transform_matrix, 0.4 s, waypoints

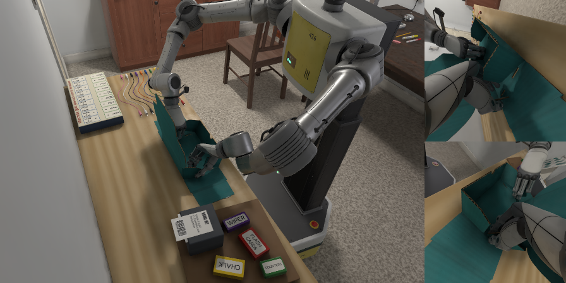R 568 -144 19, 20 -13 -97, -16 97 -16, 0, tips 17 40 134, 25 54 134, 8 53 134, -11 47 60. L 549 81 31, 63 15 -76, -15 99 6, 32, tips 15 -27 134, 26 -75 135, 7 -76 135, -11 -43 71. Base. Camera 778 806 911, -27 -67 -69, -94 35 3
right matrix: -0.967 -0.158 0.200 0.568 -0.187 0.974 -0.131 -0.144 -0.174 -0.164 -0.971 0.019; gripper: 0.000; thumb: 0.017 0.040 0.134; index: 0.025 0.054 0.134; middle: 0.008 0.053 0.134; ring: -0.011 0.047 0.060
left matrix: -0.758 -0.155 0.634 0.549 -0.078 0.986 0.148 0.081 -0.648 0.063 -0.759 0.031; gripper: 0.032; thumb: 0.015 -0.027 0.134; index: 0.026 -0.075 0.135; middle: 0.007 -0.076 0.135; ring: -0.011 -0.043 0.071
base: 0.000 0.000 0.000

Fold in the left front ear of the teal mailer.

right matrix: -0.967 -0.158 0.200 0.567 -0.187 0.973 -0.134 -0.146 -0.174 -0.167 -0.971 0.013; thumb: 0.030 0.071 0.120; index: 0.023 0.047 0.131; middle: 0.005 0.039 0.125; ring: -0.011 0.046 0.060
left matrix: -0.700 -0.177 0.692 0.550 -0.078 0.982 0.172 0.079 -0.710 0.067 -0.701 0.030; gripper: 0.018; thumb: 0.016 -0.032 0.134; index: 0.026 -0.067 0.135; middle: 0.007 -0.068 0.135; ring: -0.011 -0.044 0.071
